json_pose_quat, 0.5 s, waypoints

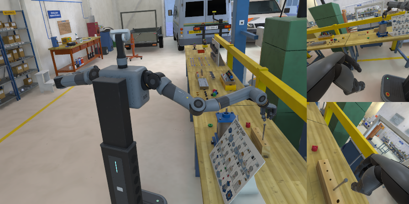R 308 -858 248, 7 -7 -100, 78 -62 10, 23, tips 17 27 124, 25 66 125, 6 67 125, -13 41 66. L 334 381 283, -33 -27 -91, -65 76 0, 15, tips 17 -24 124, 25 -69 125, 6 -44 75, -13 -40 67. Base. Camera -1135 -792 933, 83 41 -38, 42 -90 -7
{"right": {"position": [0.308, -0.858, 0.248], "rotation": [0.046, 0.899, 0.435, 0.019], "gripper": 0.023, "thumb": [0.017, 0.027, 0.124], "index": [0.025, 0.066, 0.125], "middle": [0.006, 0.067, 0.125], "ring": [-0.013, 0.041, 0.066]}, "left": {"position": [0.334, 0.381, 0.283], "rotation": [0.205, 0.337, -0.916, 0.074], "gripper": 0.015, "thumb": [0.017, -0.024, 0.124], "index": [0.025, -0.069, 0.125], "middle": [0.006, -0.044, 0.075], "ring": [-0.013, -0.040, 0.067]}, "base": [0.000, 0.000, 0.000]}

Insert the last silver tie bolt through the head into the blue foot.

{"right": {"position": [0.323, -0.849, 0.212], "rotation": [0.046, 0.897, 0.439, 0.022], "index": [0.025, 0.067, 0.125]}, "left": {"position": [0.335, 0.381, 0.283], "middle": [0.006, -0.043, 0.075]}}
